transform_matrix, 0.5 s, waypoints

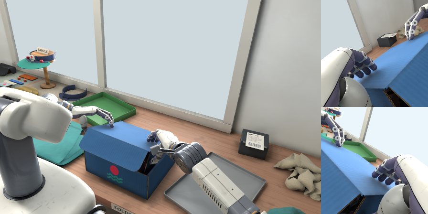R 460 -91 167, 12 58 -81, 75 49 46, 70, tips 14 4 124, 21 89 126, 4 90 125, -12 90 122, -28 91 109. L 466 132 167, 10 -58 -81, -72 52 -46, 70, tips 14 -4 124, 21 -89 125, 4 -89 125, -13 -90 122, -27 -91 108. Camera -183 -413 739, 80 37 -48, 45 -89 6
right matrix: -0.654 0.747 0.120 0.460 0.659 0.485 0.575 -0.091 0.372 0.455 -0.809 0.167; gripper: 0.070; thumb: 0.014 0.004 0.124; index: 0.021 0.089 0.126; middle: 0.004 0.090 0.125; ring: -0.012 0.090 0.122; little: -0.028 0.091 0.109
left matrix: -0.684 -0.722 0.099 0.466 -0.628 0.515 -0.583 0.132 0.371 -0.461 -0.806 0.167; gripper: 0.070; thumb: 0.014 -0.004 0.124; index: 0.021 -0.089 0.125; middle: 0.004 -0.089 0.125; ring: -0.013 -0.090 0.122; little: -0.027 -0.091 0.108

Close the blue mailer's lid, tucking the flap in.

right matrix: -0.587 0.810 0.000 0.478 0.662 0.479 0.577 -0.112 0.467 0.339 -0.817 0.196; gripper: 0.074; thumb: 0.017 0.003 0.125; index: 0.021 0.092 0.126; middle: 0.004 0.092 0.125; ring: -0.012 0.092 0.122; little: -0.028 0.093 0.108
left matrix: -0.617 -0.787 -0.016 0.483 -0.636 0.510 -0.579 0.152 0.464 -0.348 -0.815 0.193; gripper: 0.096; thumb: 0.019 0.018 0.120; index: 0.021 -0.106 0.123; middle: 0.004 -0.106 0.125; ring: -0.013 -0.107 0.121; little: -0.027 -0.104 0.102
